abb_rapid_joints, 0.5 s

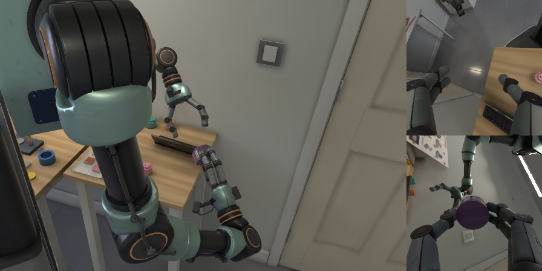R joints 1 -2 56 110 -102 -133, 359 -10 241, 2 91 42, -21 -41 89, 47, tips 0 -36 145, 12 28 146, -12 28 146. L joints -4 24 99 67 -86 -35, 415 196 193, 8 -69 -72, -76 43 -50, 89, tips 0 54 146, 12 -52 147, -12 -52 147. Torso joints 871. Base. Camera 4 -591 804, 41 70 -58, 88 -46 7
T_ROB_R: MoveAbsJ [1.2,-1.7,55.6,110.4,-101.8,-133.4], vmax, fine, tool0;
T_ROB_R: g_MoveTo 46.7;
T_ROB_R: Set_thumb [0.0,-35.6,145.0];
T_ROB_R: Set_index [11.5,28.2,146.0];
T_ROB_R: Set_middle [-11.5,28.2,146.1];
T_ROB_L: MoveAbsJ [-4.4,23.9,99.4,67.4,-85.9,-35.0], vmax, fine, tool0;
T_ROB_L: g_MoveTo 89.4;
T_ROB_L: Set_thumb [0.0,54.1,145.5];
T_ROB_L: Set_index [11.5,-52.4,146.7];
T_ROB_L: Set_middle [-11.5,-52.4,146.7];
Set_torso [870.8];
Set_base [0.0,0.0,0.0];

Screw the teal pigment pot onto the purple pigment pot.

T_ROB_R: g_MoveTo 31.7;
T_ROB_R: Set_thumb [0.0,-3.1,134.2];
T_ROB_R: Set_index [11.5,1.5,137.1];
T_ROB_R: Set_middle [-11.5,2.3,138.0];
T_ROB_L: MoveAbsJ [-1.4,30.0,86.6,55.7,-81.6,-51.9], vmax, fine, tool0;
T_ROB_L: g_MoveTo 90.0;
T_ROB_L: Set_thumb [0.0,54.4,145.6];
T_ROB_L: Set_index [11.5,-52.8,146.7];
T_ROB_L: Set_middle [-11.5,-52.8,146.7];
